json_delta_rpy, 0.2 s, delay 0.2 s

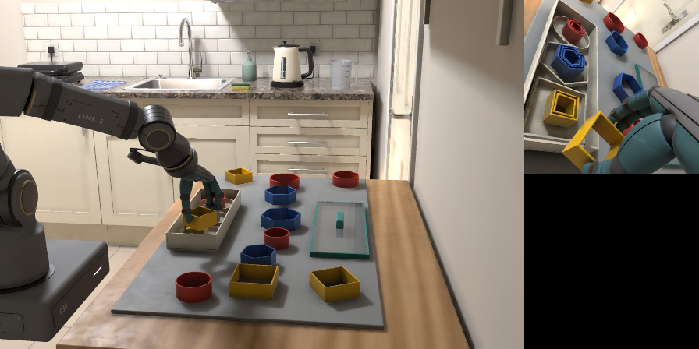R 406 101 93, 1 -1 -100, 55 84 0, 43, tips 13 10 105, 18 66 105, 4 66 105. Base. Camera 668 -943 487, -13 95 -28, 99 13 -1

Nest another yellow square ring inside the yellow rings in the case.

{"arm": {"position": {"x": -6.4, "y": 15.9, "z": -2.7}, "rotation": {"roll": -0.2, "pitch": 0.0, "yaw": 8.2}, "grip": 0.35}}
